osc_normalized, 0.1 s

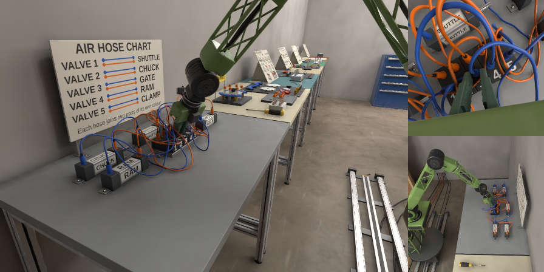R 915 10 53, 48 -16 -87, -31 -95 0, 20. Base. Camera 472 704 371, 41 -83 -37, -90 -44 1

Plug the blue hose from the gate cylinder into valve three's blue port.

[-0.016, 0.006, 0.030, 0.000, 0.000, 0.000, 0.49, 0.000, 0.000, 0.000]
